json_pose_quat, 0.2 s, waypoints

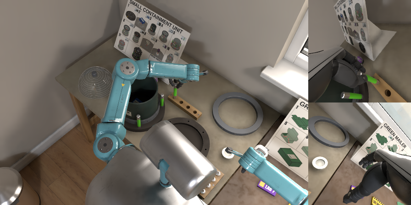R 496 -143 902, 0 1 -100, 100 -9 -1, 90, tips 15 -6 124, 21 99 125, 4 99 125. L 615 347 869, 0 -1 -100, -23 -97 1, 7, tips 15 -35 124, 21 -56 125, 4 -59 126. Base. Camera -148 -201 2050, 42 39 -82, 67 -74 0
{"right": {"position": [0.496, -0.143, 0.902], "rotation": [0.004, -0.739, -0.674, -0.001], "gripper": 0.090, "thumb": [0.015, -0.006, 0.124], "index": [0.021, 0.099, 0.125], "middle": [0.004, 0.099, 0.125]}, "left": {"position": [0.615, 0.347, 0.869], "rotation": [0.004, 0.993, -0.117, -0.002], "gripper": 0.007, "thumb": [0.015, -0.035, 0.124], "index": [0.021, -0.056, 0.125], "middle": [0.004, -0.059, 0.126]}, "base": [0.000, 0.000, 0.000]}

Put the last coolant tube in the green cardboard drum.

{"right": {"position": [0.497, -0.143, 0.901], "thumb": [0.015, -0.005, 0.124]}, "left": {"position": [0.622, 0.364, 0.886], "rotation": [0.004, 0.993, -0.119, -0.002], "gripper": 0.000, "thumb": [0.015, -0.044, 0.121], "index": [0.021, -0.051, 0.123], "middle": [0.004, -0.055, 0.124]}}
